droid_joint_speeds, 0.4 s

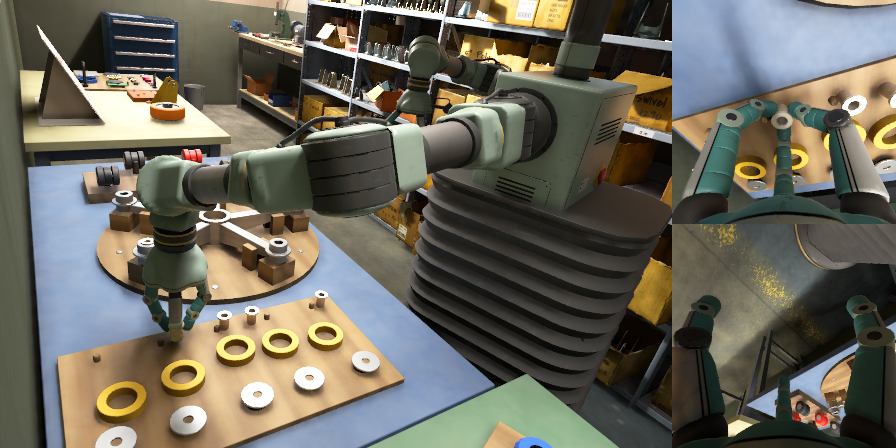R joints 90 36 -78 117 -129 126 126, 428 -144 199, 0 0 -100, 0 100 0, 142, tips 0 -82 147, 71 41 147, -71 41 147. L joints 80 94 -100 88 -112 82 -123, 306 640 34, 0 0 -100, -7 -100 0, 16, tips 0 14 147, 14 -9 147, -15 -9 147. Torso joints 352. Base. Camera -241 957 523, 57 -71 -42, -74 -66 12

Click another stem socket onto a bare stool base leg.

[0.00, 0.00, 0.00, 0.00, 0.00, 0.00, 0.00, 0.00, 0.000, 0.000, 0.000, 0.000, 0.000, 0.000, 0.000, 0.000, 0.000, 0.06, 0.06, 0.15, 0.13, -0.14, 0.25, -0.02, 1.00, 0.000, -0.014, -0.007, -0.021, 0.011, -0.011, 0.021, 0.010, -0.011, 0.000, 0.000, 0.000, 0.000]
